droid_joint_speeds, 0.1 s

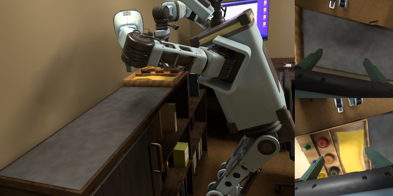R joints 148 33 -99 110 122 -91 74, 402 -122 167, -1 0 -100, -1 100 0, 110. L joints 134 46 -84 108 113 -105 67, 431 212 169, -1 -1 -100, -1 100 -1, 110. Torso joints 450. Base. Camera -95 1297 429, 38 -86 -33, -92 -37 -10

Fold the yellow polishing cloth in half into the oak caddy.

[-0.07, -0.03, -0.04, -0.13, -0.04, -0.01, -0.11, 0.00, -0.05, -0.06, -0.04, -0.15, -0.06, 0.00, -0.11, 0.00, 0.001, -0.218, 0.000, 0.01]
